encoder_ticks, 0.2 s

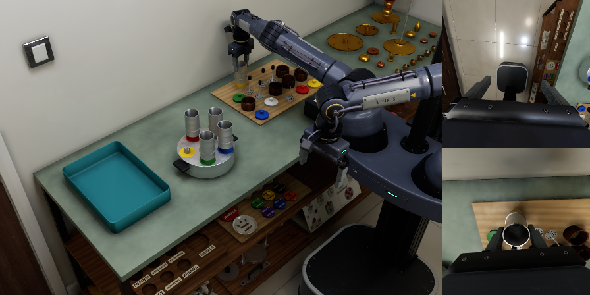R joints 81 57 -53 39 50 77 -24, -3 -814 908, 0 0 -100, -100 -6 0, 51. L joints -40 37 -4 79 -14 77 41, 445 -33 1129, 0 0 -100, 0 -100 0, 110. Torso joints 575. Base. Camera 1230 483 2011, -49 -57 -66, -75 66 -2
2965,2700,1444,2489,2612,2926,1771,51,1588,2470,1997,2946,1893,2920,2517,110,575,0,0,2048

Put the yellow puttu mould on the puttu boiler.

2965,2697,1444,2486,2610,2930,1772,41,1588,2470,1997,2946,1893,2920,2517,110,575,0,0,2048
